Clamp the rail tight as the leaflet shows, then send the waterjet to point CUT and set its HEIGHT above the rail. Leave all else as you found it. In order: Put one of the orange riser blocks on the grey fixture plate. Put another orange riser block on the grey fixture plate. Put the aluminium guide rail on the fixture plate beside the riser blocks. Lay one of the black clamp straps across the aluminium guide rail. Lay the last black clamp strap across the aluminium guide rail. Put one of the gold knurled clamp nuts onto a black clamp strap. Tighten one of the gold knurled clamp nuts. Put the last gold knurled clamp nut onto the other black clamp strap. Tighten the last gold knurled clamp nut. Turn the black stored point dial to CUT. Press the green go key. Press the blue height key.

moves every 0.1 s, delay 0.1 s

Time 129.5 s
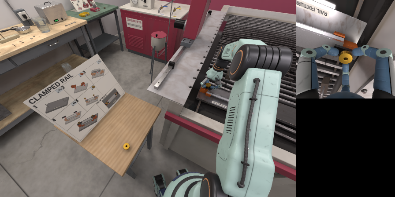C552 R603648392500600500417500556038t500473633i523513632m477514633e573550318 E488552

R500500500500441500500
R500500500500442500500
R500500500501441499500
R500500500501442499500
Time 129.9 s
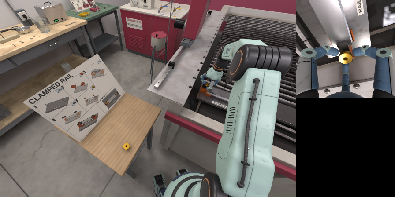C552 R603648392500600500404500471038t500473633i523513632m477514633e573550318 E488552

R500500500500446500500
R500500500500466500500
R500500500500488500500
hold
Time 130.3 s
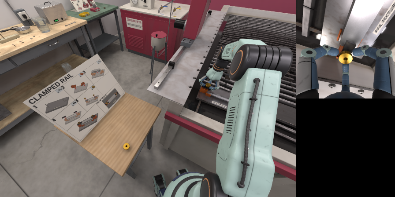C552 R603648392500600500440500420038t500473633i523513632m477514633e573550318 E488552

hold
Rt500505500i496498500m504497500
R500500500500501500500
R500500500500502500500t500505500m504497500
R500500500500506500500t500501500i496498500m505498500
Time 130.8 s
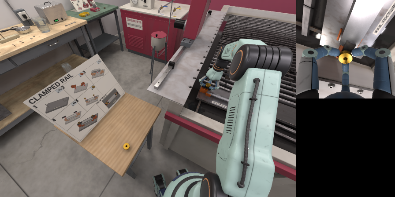C552 R603648392500600500440500420032t500477633i521512632m479512633e573550318 E488552

R500500500500526500500t500498500i496498500m505498500
R500500500500547500500t500500499i498499499m502499499
R500500500500557500500t500504497i495498496m505496496
R501501500500559500500t500507496i491496494m508494493
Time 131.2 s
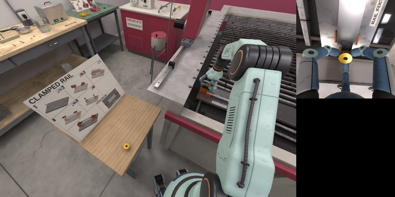C552 R603648392500600500415500448029t500476633i520510633m482511634e573550318 E488552

R501500500500559500500m508494494
R500499500500558501500
R500499500500559501500
R500499500500559500500
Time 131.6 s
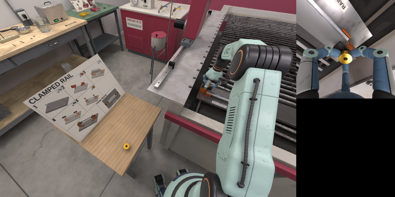C552 R603648392500600500406500533027t500478632i519510631m482510632e573550318 E488552

R500499500500559500500
R500499500500559501500
R500500499500558501500
R500500499500558500500
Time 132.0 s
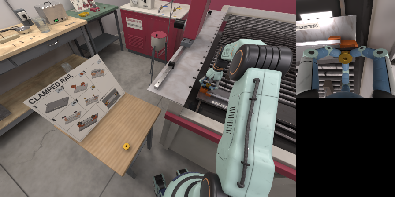C552 R603648392500600500467500594027t500478632i518510631m482510632e573550318 E488552

R500499500500559500500
R500499500500560501500
R500499500500559501500
R500499500500558500500
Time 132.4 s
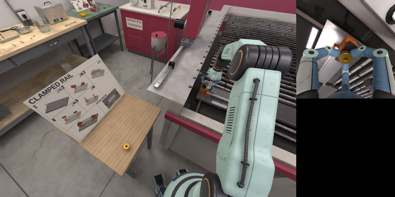C552 R603648392500600500542500591027t500478631i518510631m482510632e573550318 E488552

R500499500500558500500
R500499500500559500500
R500500500500559500500
R499500500500559500500
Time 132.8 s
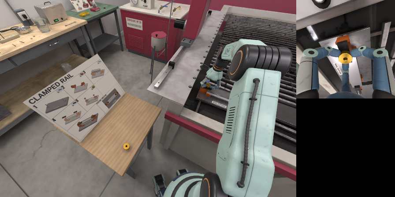C552 R603649392500600500599500514027t500478631i518510631m482510632e573551318 E488552

R499499500500558500500
R500499500500559500500
R500499500500559500500t500504499i493496496m507493495
R500499500500559500500
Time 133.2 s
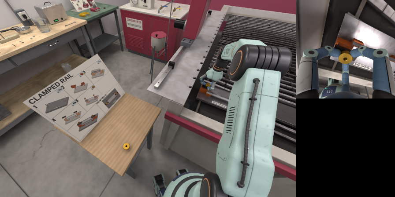C552 R603649392500600500580500441027t500478631i518510631m482510632e573551318 E488552

R500500500500559500500
R499500501500555500500
R499500501500534500500
R500500501500512500500
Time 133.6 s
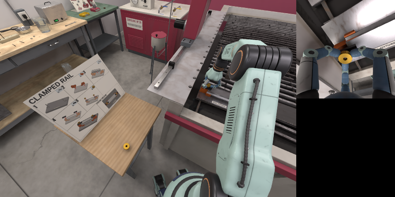C552 R603649392500600500496500400027t500478632i518510631m481509632e573550318 E488552

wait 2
Rt500502499i496498498m504497498
Rt500499500i499500500m501500500
R500500500500498500500t500498500i502501500m498501500
R500500500500493500500t500496500i504502500m496502500
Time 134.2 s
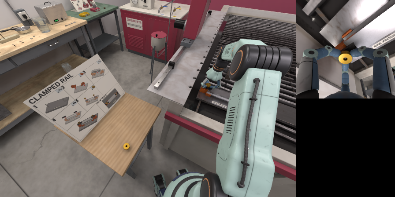C552 R603649392500600500485500401028t500478632i519511632m481510633e573550318 E488552

R500500500500473500500t500496500
R500500500500453500500
R500500500500444499500m499501500
R500500500500442499500m499501500
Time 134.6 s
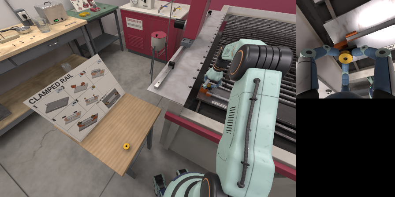C552 R603648392500600500524500403036t500473632i522512632m477512633e573550318 E488552

R500500500500441500500i501501500
R500500500500442500500
R500500500500443500500i501501501m500501500
R500500500500442500500
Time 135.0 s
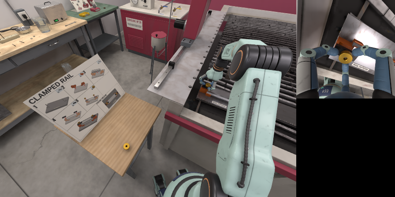C552 R603648392500600500590500456038t500473632i523513632m477513633e573550318 E488552

R500500500500441500500
R500500500500442500500
R500500500500442500500
R500500500500442500500
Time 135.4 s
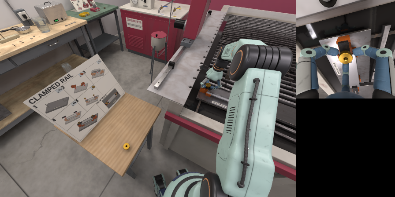C552 R603648392500600500595500531038t500473632i524514633m477514633e573550318 E488552

R500500500500442500500
R500500500500442500500
R500500500500442500500
R500500500501442500500
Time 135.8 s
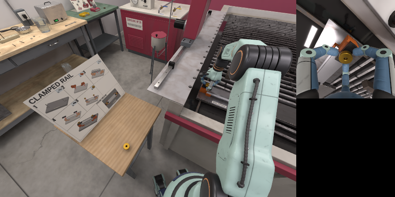C552 R603648392500600500527500596039t500473632i524514633m477514633e573550318 E488552

R500500500501441499500
R500500500500442499500
R500500500500442500500
R500500500500442500500
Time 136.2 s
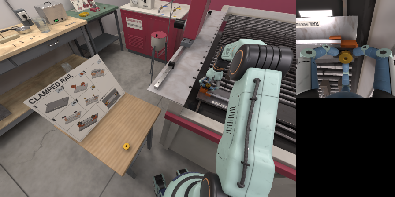C552 R603648392500600500443500582039t500473632i524514633m477514633e573550318 E488552

R500500500500442499500
R500500500500446499500
R500500500500466500500
hold
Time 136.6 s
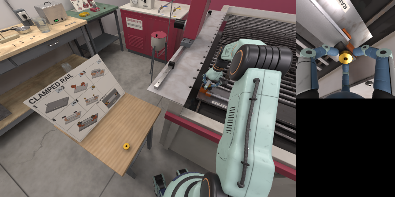C552 R603648392500600500401500510039t500473632i524514633m477514633e573550318 E488552

hold
hold
Rt500505500i495497500m504497500
R500500500500501500500
R500500500500502500500t500505500m504497500
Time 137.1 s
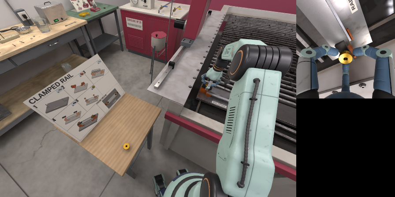C552 R603648392500600500400500500037t500474632i523513633m477513633e573550318 E488552

R500500500500506500500t500503501i495497500m505498500
R500500500500526500500t500500501i499500500m501500500
R500500500500547500500t500502498i494497496m506497496
R500501500500556500500t500506495i488494492m511493492
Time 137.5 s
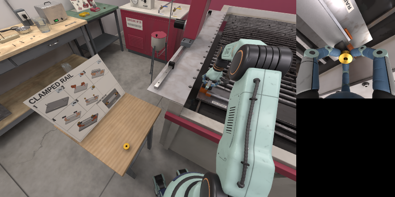C552 R603648392500600500402500518028t500478633i519511634m481512633e573550318 E488552

R500501500500558500500t500510493i484492489m515490489
R500500500500558501500m514491490
R500499500500558501500t500508495m513491491
R500499500500559500500i486493491
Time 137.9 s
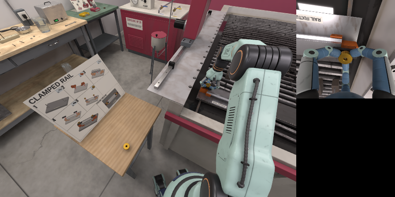C552 R603649392500600500449500586025t500479631i518509632m482510632e573550318 E488552

R500499500500558500500
R500499499500558501500
R500499499500558501500
R500499499500559500500
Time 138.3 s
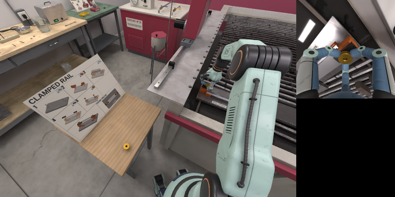C552 R603649392500600500534500594025t500479631i518510632m482510632e573550318 E488552

R500499499500558500500
R500499499500559500500
R500499499500558501500
R499499500500558501500
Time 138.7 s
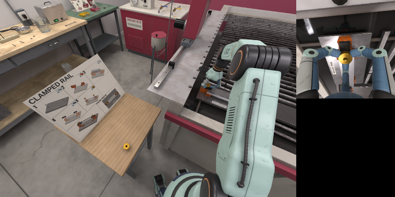C552 R603649392500600500594500533025t500479631i518509632m482510632e573551318 E488552

R499499500500559500500
R499499500500559500500
R499499500500559500500i485496491m511489491
R500499500500558500500
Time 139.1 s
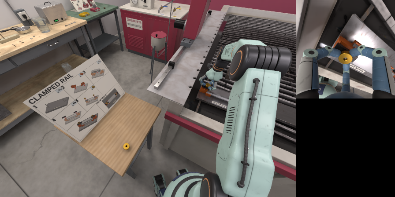C552 R603649392500600500591500458026t500479631i519508632m483512632e573551318 E488552

R500499500500558500500i483499491m509486491
R499499500500559500500i482502491m508483491
R499499500500556500500
R498500500500535500500i483503492m507481491
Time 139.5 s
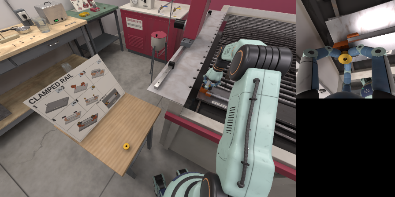C552 R604649392500600500516500401025t500479631i519504631m486515631e573550318 E488552

R498500501500513500500
Rt500509495i484506493m505479491
hold
Rt500507496i488502495m506484493
Rt500502499i496501499m502495498
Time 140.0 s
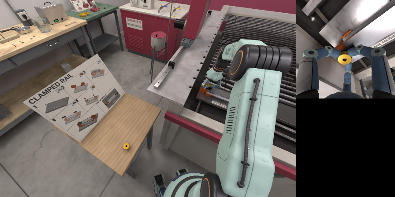C552 R604649391500600500486500401025t500479631i518504631m486516631e573550318 E488552

Rt500499500i501500500m499500500
Rt500497500i502502500m497501500
Rt500495500i503504499m495501500
Rt500491501i507508500m491502500
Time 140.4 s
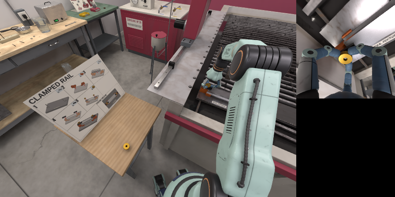C552 R603649392500600500485500401030t500477631i522503631m485518631e573550318 E488552

Rt500495501i507511501m489499501
Ri505511501m492497501
Ri500506501
Ri498502501
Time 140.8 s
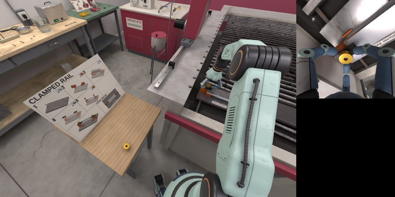C552 R603649392500600500485500401045t500470632i528514632m475517632e573550318 E488552

Rm500499500
hold
hold
R500492500500499500500t500498500i501501500m499500500
R498482499500497500500
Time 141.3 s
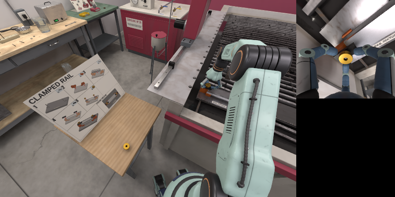C552 R603649392500600500485500401043t500471632i526515633m474515632e573550318 E488552

R490473494500492500500
R479469488500486500500
R466476481500481500500
R457488476499477500500
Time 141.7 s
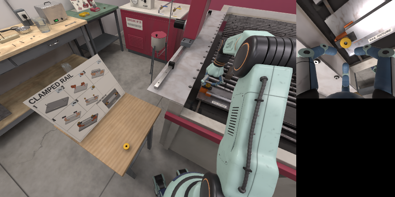C552 R597637388500600501501501400046t500469632i527516633m473515632e569543313 E488552

R453496474499476500500
R453499474500476500500
R453499474500476500500
R453499474499476500500
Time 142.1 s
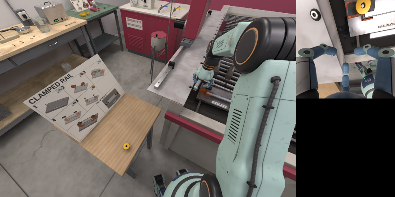C552 R577635377500600501536501407046t500469632i527516633m473515632e559531304 E488552

R453500474499476500500
R454500473499476501500
R455500472499477501500
R455500470500477501500
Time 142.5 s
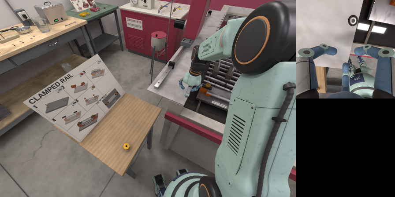C552 R559635367501600500564500423046t500469632i527516633m473515632e551523295 E488552

R456500469500477501500
R456500469499477500500
R457500469499478500500
R458500467499478501500
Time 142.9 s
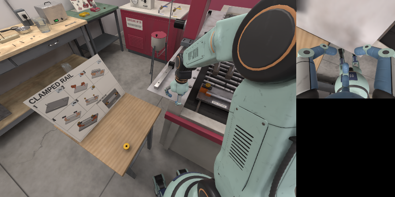C552 R537635352501600500589499454046t500469632i527516633m473515632e544518286 E488552

R459500466500478501500
R459500466500479501500
R459500465499479501500
R460500464499479501500
